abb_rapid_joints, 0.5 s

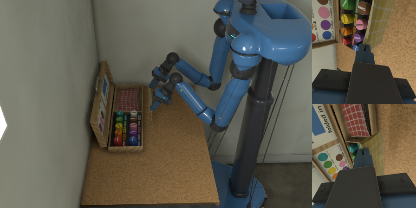R joints -6 -3 135 -3 -99 94, 482 -187 1010, 55 0 -84, -84 0 -55, 2. L joints -34 5 126 -18 -102 -65, 480 32 1011, 55 0 -84, -84 0 -55, 2. Torso joints 711. Base. Camera 514 1512 2154, -3 -80 -60, -100 3 1
T_ROB_R: MoveAbsJ [-5.8,-2.6,134.9,-3.2,-99.1,94.3], vmax, fine, tool0;
T_ROB_R: g_MoveTo 2.2;
T_ROB_L: MoveAbsJ [-33.6,5.3,125.8,-18.2,-102.1,-64.6], vmax, fine, tool0;
T_ROB_L: g_MoveTo 2.2;
Set_torso [710.6];
Set_base [0.0,0.0,0.0];

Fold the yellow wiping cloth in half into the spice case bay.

T_ROB_R: MoveAbsJ [9.5,-1.8,133.2,5.1,-96.6,82.7], vmax, fine, tool0;
T_ROB_R: g_MoveTo 0.0;
T_ROB_L: MoveAbsJ [-42.7,12.3,115.8,-23.4,-100.0,-57.3], vmax, fine, tool0;
T_ROB_L: g_MoveTo 0.0;
